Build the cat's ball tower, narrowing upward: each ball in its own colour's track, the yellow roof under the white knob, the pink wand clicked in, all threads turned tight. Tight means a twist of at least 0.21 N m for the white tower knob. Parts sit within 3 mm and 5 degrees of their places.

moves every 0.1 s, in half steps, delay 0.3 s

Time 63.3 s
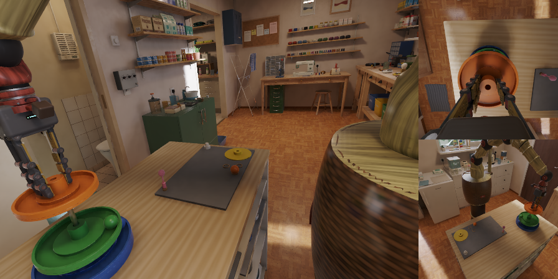C521 R407554348500600500539500592037e499432334

hold
hold
hold
R507494503
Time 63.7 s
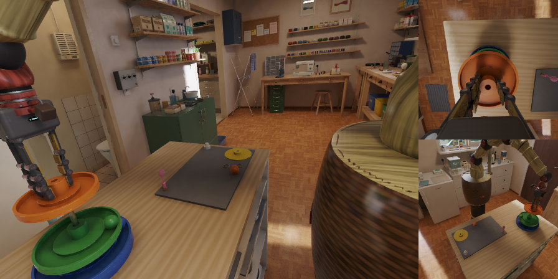C521 R407554348500600500539500592037e498432334

hold
R506494503
hold
hold
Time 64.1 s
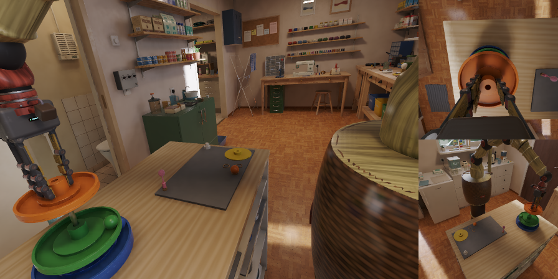C521 R407554348500600500539500592037e498432335

R504506503
R505516505
R506522503
R504520503
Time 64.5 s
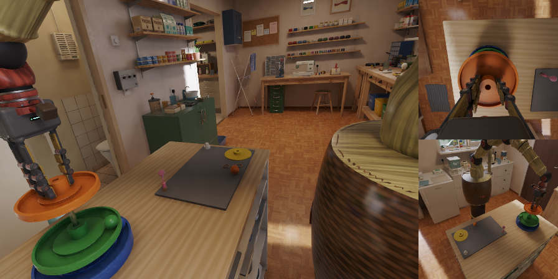C521 R407554348500600500539500592037e499432335

R504520501
R504524499
R504538499
R504550501
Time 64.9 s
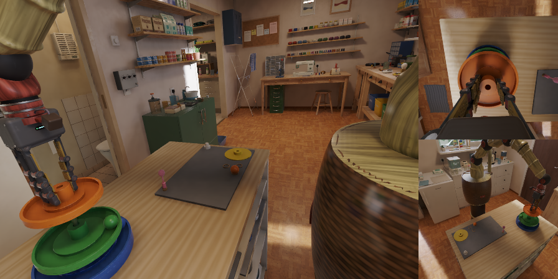C521 R408560349500600500539500592037e497434335

R504550501
R504542501
R504528501
R504514501
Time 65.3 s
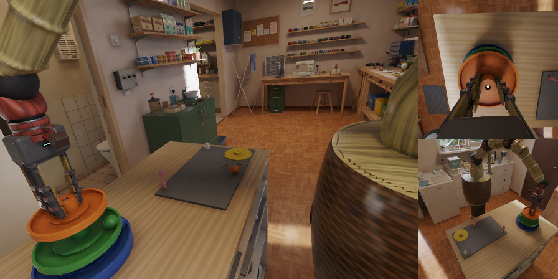C521 R408570349500600500539500592037e495440336

R504504501
hold
hold
hold
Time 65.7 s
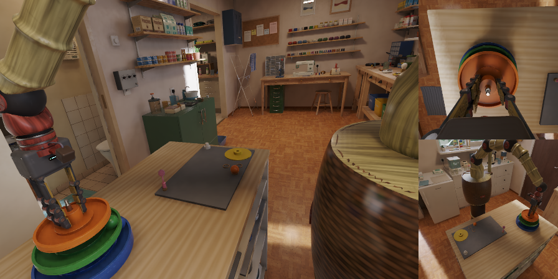C521 R408576349500600500539500592037e493444336

R504496501500500500516
hold
hold
hold
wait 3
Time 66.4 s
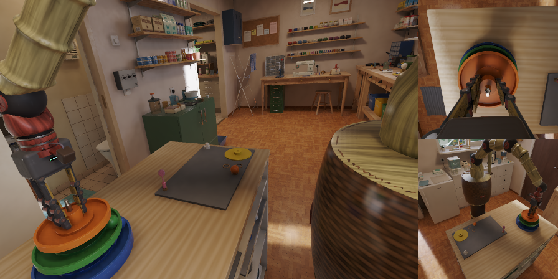C521 R408576349500600500539500592039e492444336

hold
hold
hold
R502462498
R504428501
